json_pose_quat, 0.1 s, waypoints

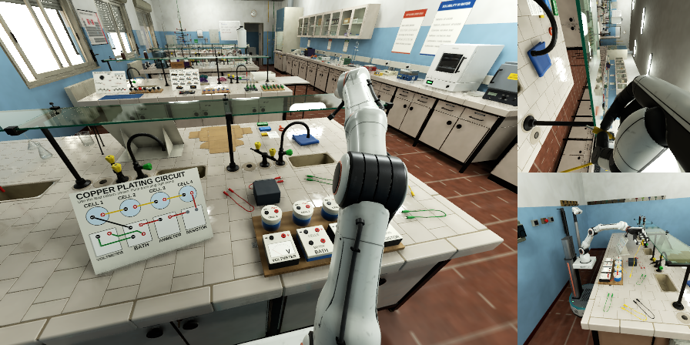R 801 -449 1333, 22 -78 -59, 97 10 23, 0, tips 25 52 155, 26 78 157, 9 64 89, -15 61 80, -31 60 72. Base. Camera 28 139 1599, 80 -15 -59, -18 -98 0
{"arm": {"position": [0.801, -0.449, 1.333], "rotation": [0.397, 0.635, 0.625, -0.220], "gripper": 0.000, "thumb": [0.025, 0.052, 0.155], "index": [0.026, 0.078, 0.157], "middle": [0.009, 0.064, 0.089], "ring": [-0.015, 0.061, 0.080], "little": [-0.031, 0.060, 0.072]}, "base": [0.000, 0.000, 0.000]}

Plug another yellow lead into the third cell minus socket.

{"arm": {"position": [0.795, -0.450, 1.396], "rotation": [0.442, 0.549, 0.652, -0.280], "thumb": [0.027, 0.061, 0.150], "index": [0.028, 0.070, 0.152], "ring": [-0.014, 0.060, 0.080]}}
